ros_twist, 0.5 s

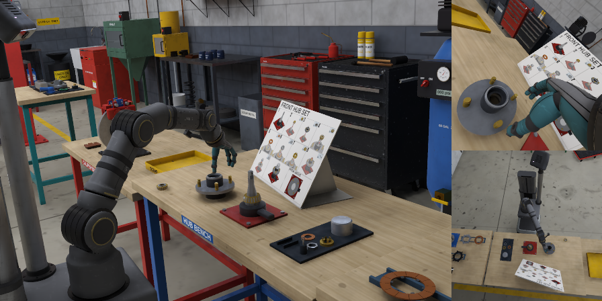R 568 297 117, -4 11 -99, 93 36 0, 67, tips 13 0 105, 17 80 106, 4 79 105. Base. Camera -144 -1150 639, 43 86 -28, 88 -47 -7

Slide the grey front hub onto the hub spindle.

twist: {linear: {x: -0.006, y: 0.070, z: -0.046}, angular: {x: -0.13, y: -0.05, z: 0.09}}
gripper: {position: 0.068}
thumb: {thumb_x: 0.000, thumb_y: 0.000, thumb_z: 0.000}
index: {index_x: 0.000, index_y: 0.000, index_z: 0.000}
middle: {middle_x: 0.000, middle_y: 0.000, middle_z: 0.000}
cmd_vel: {linear: {x: 0.000, y: 0.000}, angular: {z: 0.000}}
